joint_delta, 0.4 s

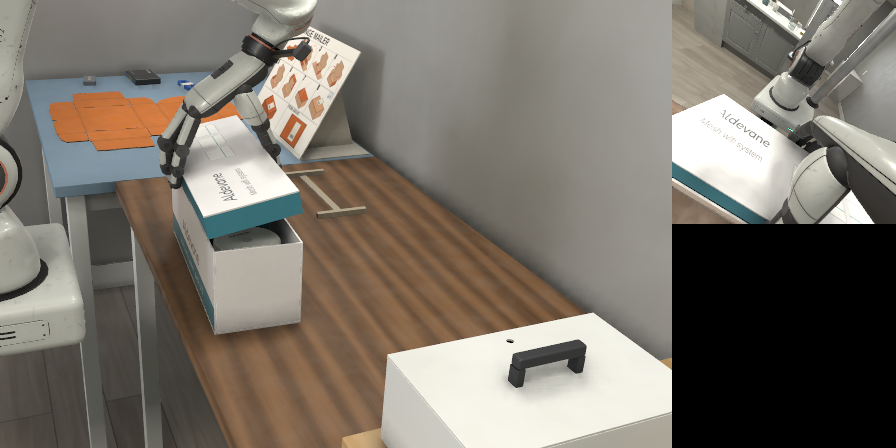R joints -9 12 103 -36 120 151, 442 57 193, 8 -4 -100, -100 5 -8, 136, tips 21 -18 173, 30 152 175, 6 151 176, -18 148 173, -40 145 147. Torso joints 473. Base. Camera 116 -1153 655, 37 84 -41, 92 -38 5

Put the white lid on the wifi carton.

R503555478474532484497t498502500i500495502m500501500r500496501l500500500 B500500500
